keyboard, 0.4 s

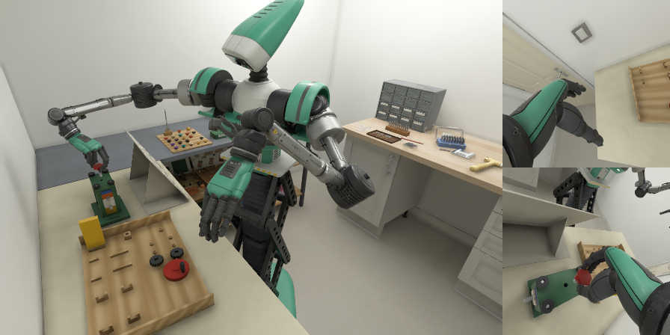R -593 542 985, 0 100 0, 98 0 -18, 30, tips 15 24 124, 24 69 125, 7 69 125, -10 43 56, -22 42 51. L -56 396 493, 0 100 0, 55 0 83, 96, tips 15 12 123, 21 -106 124, 4 -106 125, -13 -107 122, -28 -104 102. Base. Camera 1631, 1 48 88, 100 -2 0

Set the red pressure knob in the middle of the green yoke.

R> a7 f9 w9 e3 x15 thumb -1 -8 4 index 1 4 1 middle 0 4 2
